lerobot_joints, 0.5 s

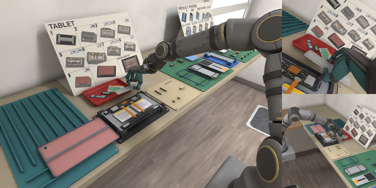R joints 51 41 46 92 -9 23 -3, 596 -72 897, 3 30 -95, 100 -9 0, 14, tips 15 20 91, 14 56 92, 6 38 52. Torso joints 492. Base. Camera 123 352 1303, 58 -59 -57, -69 -72 4
{"j1.pos": 51.1, "j2.pos": 40.6, "j3.pos": 45.5, "j4.pos": 92.2, "j5.pos": -9.2, "j6.pos": 22.7, "j7.pos": -3.5, "grip.pos": 17, "thumb_x.pos": 15.1, "thumb_y.pos": 20.3, "thumb_z.pos": 91.3, "index_x.pos": 14.5, "index_y.pos": 55.8, "index_z.pos": 92.1, "middle_x.pos": 5.5, "middle_y.pos": 37.7, "middle_z.pos": 52.4, "t1.pos": 492.1, "forward.pos": 0.0, "left.pos": 0.0, "turn_left.pos": 0.0}

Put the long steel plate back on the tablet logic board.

{"j1.pos": 51.3, "j2.pos": 33.6, "j3.pos": 49.2, "j4.pos": 106.8, "j5.pos": -7.0, "j6.pos": 15.1, "j7.pos": -2.0, "grip.pos": 0, "thumb_x.pos": 14.1, "thumb_y.pos": 27.2, "thumb_z.pos": 88.1, "index_x.pos": 15.8, "index_y.pos": 47.1, "index_z.pos": 88.4, "middle_x.pos": 5.5, "middle_y.pos": 37.0, "middle_z.pos": 53.0, "t1.pos": 492.1, "forward.pos": 0.0, "left.pos": 0.0, "turn_left.pos": 0.0}
